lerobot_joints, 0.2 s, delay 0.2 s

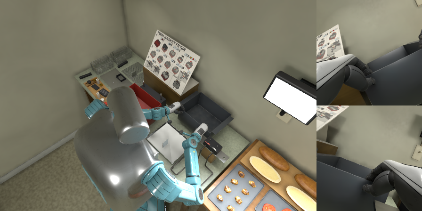R joints 27 20 -50 96 -27 -45 85, 565 -63 952, 54 33 -77, 84 -17 52, 0, tips 16 38 124, 22 53 125, 5 52 125. L joints 25 25 -45 100 -22 -45 77, 566 115 951, 54 -24 -80, -84 -13 -53, 0, tips 16 -41 123, 21 -53 125, 5 -53 125. Torso joints 397. Base. Camera -145 -442 2139, 41 47 -78, 75 -66 -1
{"right_j1.pos": 27.5, "right_j2.pos": 20.3, "right_j3.pos": -49.9, "right_j4.pos": 96.1, "right_j5.pos": -26.7, "right_j6.pos": -45.5, "right_j7.pos": 85.0, "right_grip.pos": 0, "right_thumb_x.pos": 16.1, "right_thumb_y.pos": 37.6, "right_thumb_z.pos": 124.4, "right_index_x.pos": 22.0, "right_index_y.pos": 53.2, "right_index_z.pos": 125.2, "right_middle_x.pos": 4.9, "right_middle_y.pos": 51.6, "right_middle_z.pos": 125.4, "left_j1.pos": 25.1, "left_j2.pos": 25.4, "left_j3.pos": -45.5, "left_j4.pos": 99.7, "left_j5.pos": -22.5, "left_j6.pos": -45.4, "left_j7.pos": 76.7, "left_grip.pos": 0, "left_thumb_x.pos": 15.8, "left_thumb_y.pos": -40.6, "left_thumb_z.pos": 123.0, "left_index_x.pos": 21.3, "left_index_y.pos": -53.3, "left_index_z.pos": 125.1, "left_middle_x.pos": 4.6, "left_middle_y.pos": -52.9, "left_middle_z.pos": 124.7, "t1.pos": 396.5, "forward.pos": 0.0, "left.pos": 0.0, "turn_left.pos": 0.0}

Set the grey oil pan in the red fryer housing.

{"right_j1.pos": 27.6, "right_j2.pos": 21.0, "right_j3.pos": -49.4, "right_j4.pos": 97.9, "right_j5.pos": -26.5, "right_j6.pos": -46.1, "right_j7.pos": 84.3, "right_grip.pos": 0, "right_thumb_x.pos": 18.2, "right_thumb_y.pos": 63.5, "right_thumb_z.pos": 113.5, "right_index_x.pos": 19.8, "right_index_y.pos": 36.6, "right_index_z.pos": 117.0, "right_middle_x.pos": 4.9, "right_middle_y.pos": 42.6, "right_middle_z.pos": 120.4, "left_j1.pos": 25.2, "left_j2.pos": 25.0, "left_j3.pos": -45.2, "left_j4.pos": 100.7, "left_j5.pos": -23.6, "left_j6.pos": -45.9, "left_j7.pos": 76.5, "left_grip.pos": 0, "left_thumb_x.pos": 23.2, "left_thumb_y.pos": -85.4, "left_thumb_z.pos": 92.2, "left_index_x.pos": 17.8, "left_index_y.pos": -19.8, "left_index_z.pos": 103.8, "left_middle_x.pos": 5.1, "left_middle_y.pos": -36.6, "left_middle_z.pos": 114.4, "t1.pos": 396.8, "forward.pos": 0.0, "left.pos": 0.0, "turn_left.pos": 0.0}
